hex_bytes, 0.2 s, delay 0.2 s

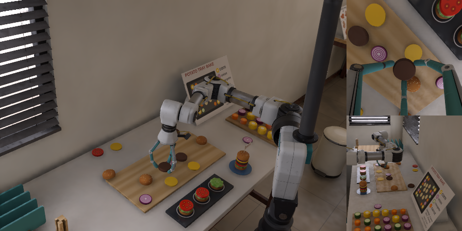R 57 1036 1191, 0 100 1, -47 0 -88, 55, tips 0 -34 199, 30 16 200, -29 16 199. Base. Camera 1113, 5 54 84, 100 -9 0

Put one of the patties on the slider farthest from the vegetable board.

9F29597F2800800800C4B800800800800800800800800800800800800
